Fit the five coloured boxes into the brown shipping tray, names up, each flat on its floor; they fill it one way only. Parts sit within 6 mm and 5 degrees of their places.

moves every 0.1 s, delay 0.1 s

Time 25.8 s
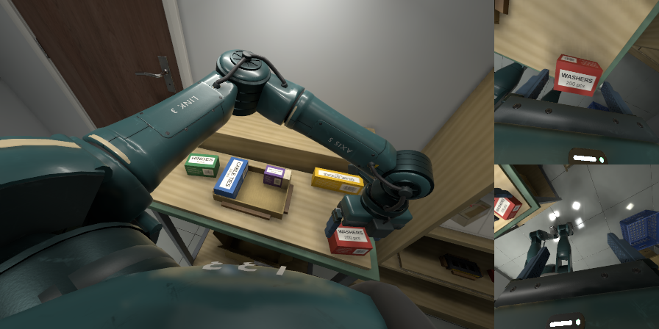C546 R597561244500600500583500444110e613509171 L560611301500600500600500494099e495533332 E534546

L499507500
L500502500
hold
L500500500499500500468
hold
L500500500500500500500
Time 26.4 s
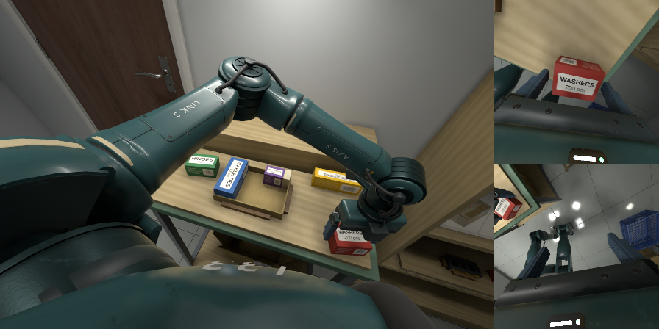C546 R597562244500600500583500444110e613509171 L560614301500600500600500494097e496535332 E534546

hold
hold
hold
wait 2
L499493501
L496485504500501500500
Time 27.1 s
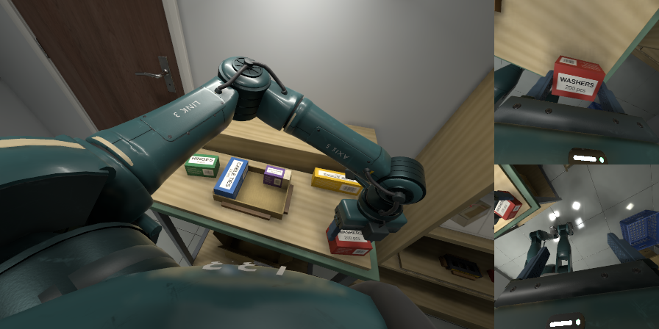C546 R597562244500600500583500444110e613509171 L560614301500600500600500494078e495535332 E534546

L488476511500502500500
L478471519500504500500
L469475527500505500500
L462484533500506500500
L460489535500507500500
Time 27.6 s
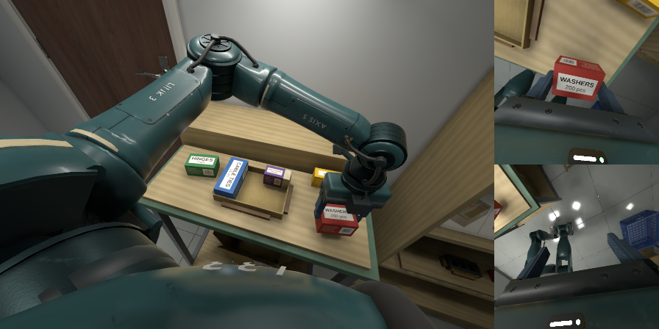C546 R597562244500600500583500444110e613509171 L549602311501600500599499488078e484529337 E534546

L459490536500507501500e453492511
L459491536500507501500e454493507
L460492535500507501500e452496505
L462494532500507500500e455500502
L466496529500506500500e462499499
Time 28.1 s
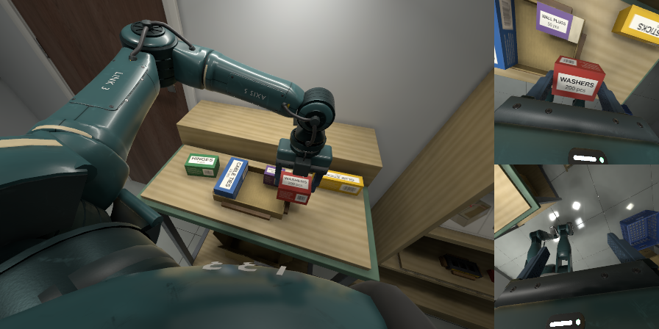C546 R597562244500600500583500444110e613509170 L526597330500600500597499474078e457526343 E534546

L475501521500504501500e472503499
L486503513e486502499
L494503506501501500500
hold
L500499500500500500500
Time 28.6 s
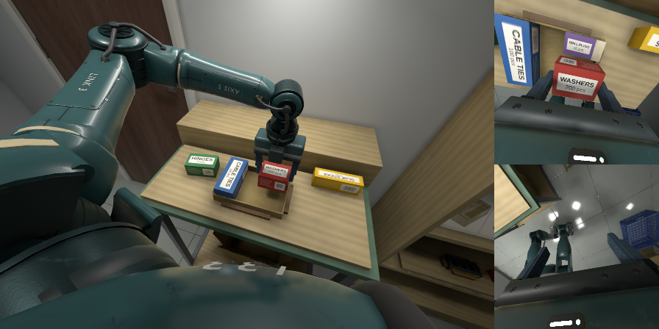C546 R597561244500600500583500444110e613509170 L517598338500600500595500469078e444526343 E534546

hold
hold
L500500499
L500502499
L500506499
L500510499
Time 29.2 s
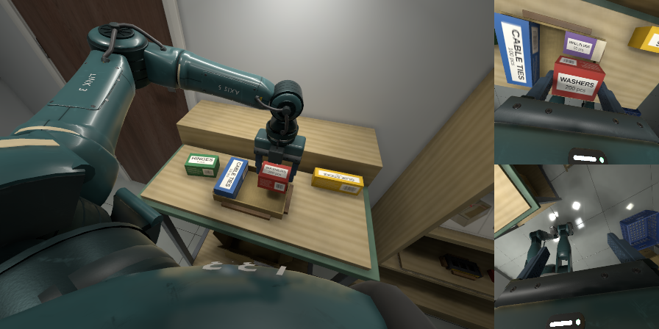C546 R597561244500600500583500444110e613509171 L517599338500600500595500469078e444526343 E534546

L500514500
L500516502
L501514502
L501511500
L502512500
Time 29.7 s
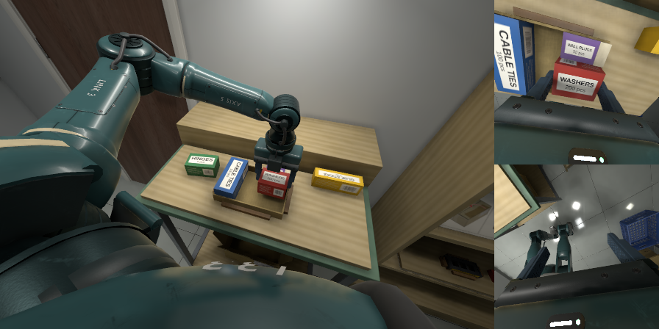C546 R597561244500600500583500444110e613509170 L517606338500600500595500469078e445530343 E534546

L503514500
L502512499
L501506500
hold
L500500500
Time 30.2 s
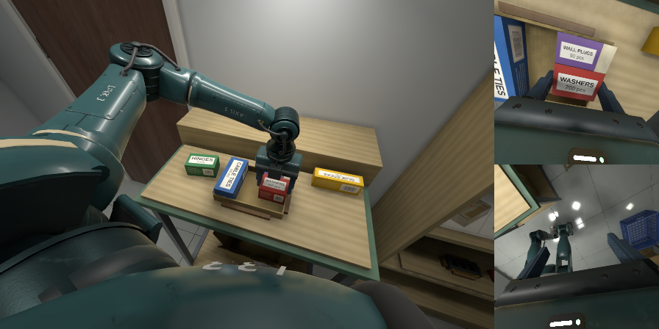C546 R597561244500600500583500444110e613509171 L518613338500600500595500469078e447533344 E534546

hold
hold
L500501500500500500510
L500501500500500500509
hold
hold
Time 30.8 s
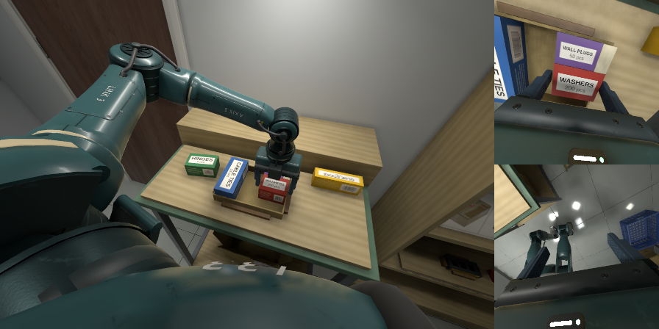C546 R597561244500600500583500444110e613509171 L518613339500600500595500469087e447533344 E534546

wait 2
L500492500
L499482500
L496470502500499501500
L490462505
L477465510500498500500e472484494
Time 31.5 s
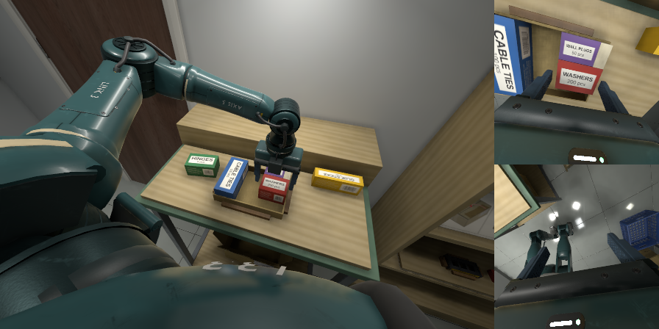C546 R597561244500600500583500444110e613509171 L517605339500600500595500470087e445530343 E534546

L465476516500496500522e460489491
L456491520500495500500
L451503522500495500500
L449509523500495501500
L449510523500495501500
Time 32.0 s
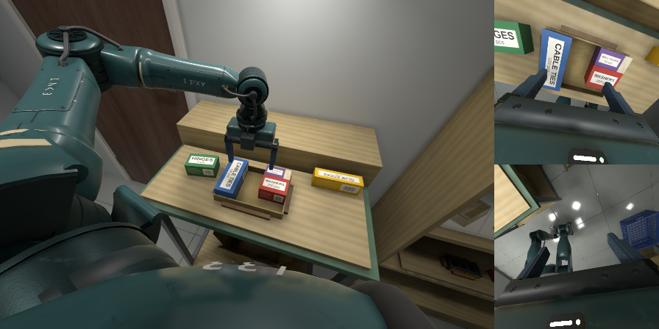C546 R597562244500600500583500444110e613509171 L497596347501600500597499476109e424528338 E534546

L450510523500495500500
L450510523500495500500
L453510522500496501500
L458509520500496501500
L469506515
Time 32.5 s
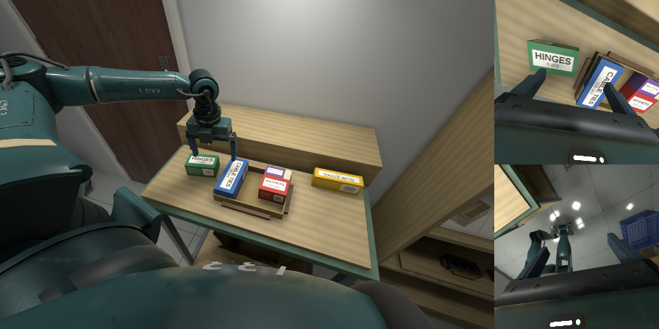C546 R597561244500600500583500444110e613509171 L470601360500600500599500485109e404534327 E534546

L480504509501498500500
L490502504
hold
hold
hold
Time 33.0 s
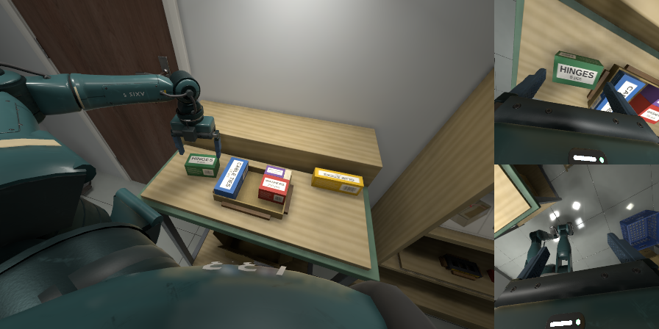C546 R597561244500600500583500444110e613509171 L460603364500600500599500488109e399536322 E534546

hold
hold
L501499500
L502499500
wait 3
L499506500
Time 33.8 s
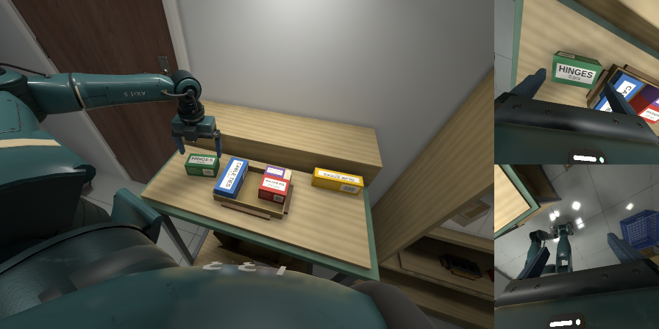C546 R597561244500600500583500444110e613509171 L461603364500600500599500488109e400536323 E534546

L498512500
L499518500
L499521499499500500500e504500502
L500519499e504499503
L500514500e503500502
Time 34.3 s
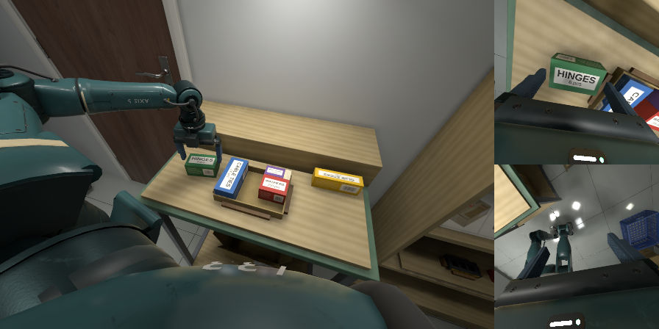C546 R597562244500600500583500444110e613509171 L460610364500600500599500488109e400536323 E534546

L500508500
hold
hold
L500499500500500500478
hold
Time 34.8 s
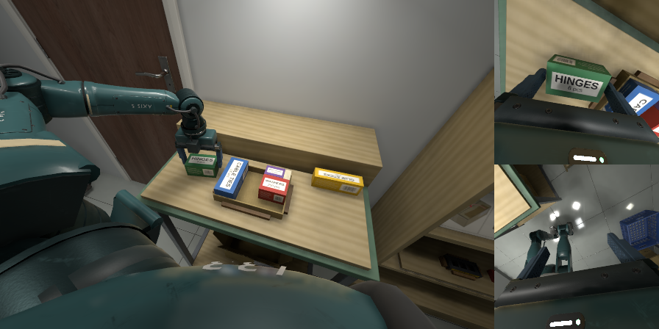C546 R597561244500600500583500444110e613509171 L460614364500600499599500488109e401536324 E534546

hold
hold
hold
hold
L500492500
L501483500
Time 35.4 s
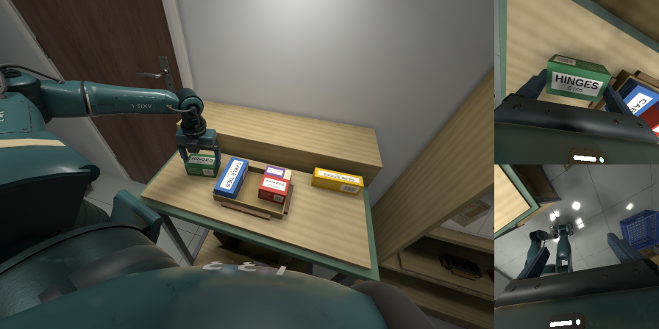C546 R597561244500600500583500444110e613509171 L460614364500600499599500488099e401536324 E534546

L504469499501496500500
L509460497500491500500
L519461493500482500500
L528470489500474500500
L534483487500469500500
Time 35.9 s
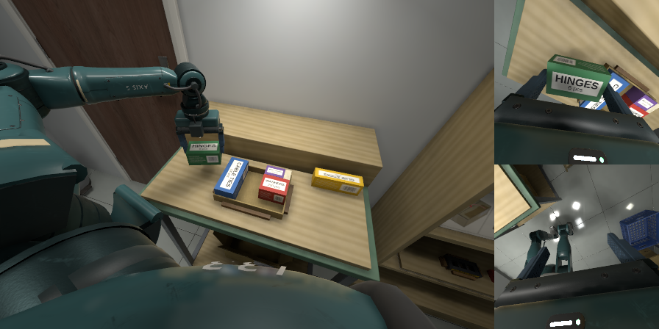C546 R597561244500600500583500444110e613509171 L466597362500600500600500508099e401534324 E534546

L536492486500467500500e521490516
L536498485500466500500e523489516
L537500486500465499500e526491516
L537502486500465499500e526493515
L536502485500466499500e527494514
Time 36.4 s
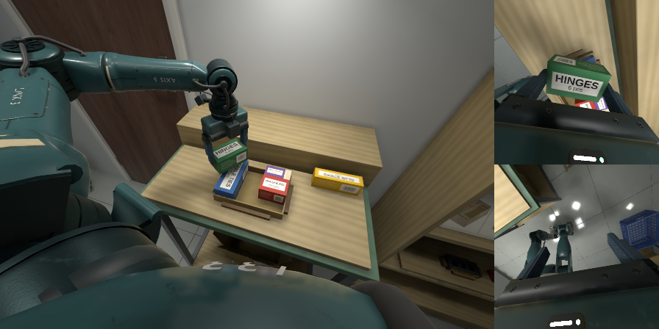C546 R597562244500600500583500444110e613509171 L486594354501600500575500566099e413529332 E534546

L534503486500468499500e528496513
L530505488500471500500e526496511
L522507492500478500500
L514507495500486499500
L506503498500494499500
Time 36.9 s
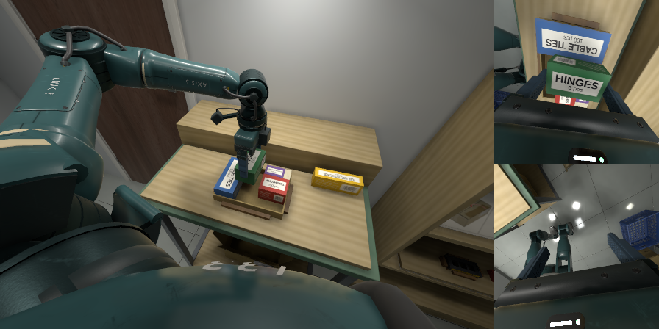C546 R597561244500600500583500444110e613509170 L501597348501600500534500594099e427527339 E534546

L501500499
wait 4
L499499500
hold
hold
hold
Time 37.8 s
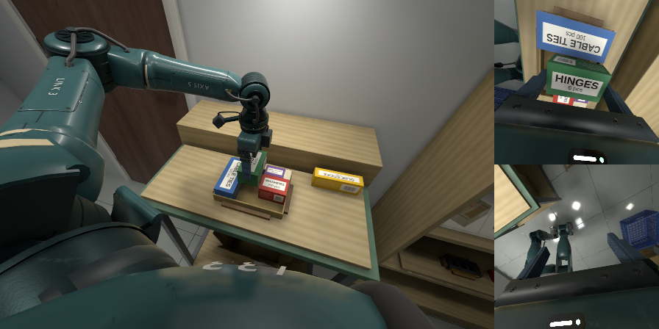C546 R597561244500600500583500444110e613509171 L502598348501600500531500595099e429527339 E534546

L501500500
L501502500
L501505500
L500508500
L500512500
L500515500
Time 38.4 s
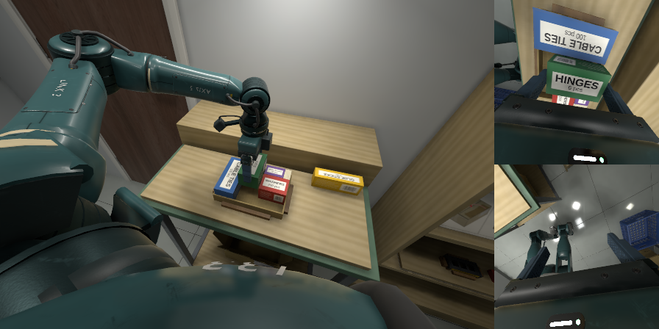C546 R597561244500600500583500444110e613509171 L502602348501600500531500595099e429528340 E534546

L500514500
L500512500
L500513501
L501514502
L501511502
